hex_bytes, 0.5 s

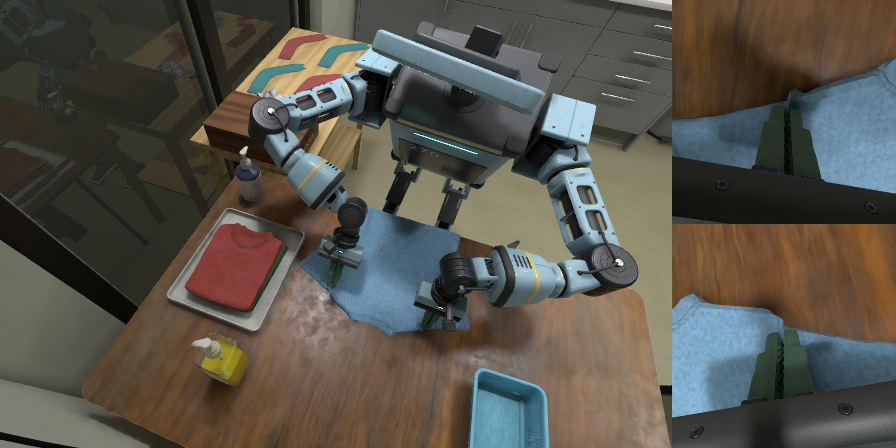R 22 846 390, -22 81 -55, -93 0 37, 3. L 270 849 286, -8 98 -18, -93 -1 38, 3. Base. Camera 871, 3 82 57, 100 -4 0

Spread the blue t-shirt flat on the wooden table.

96F76D91083B77C7BCFFF97375B83780E89C78BFFF800800800
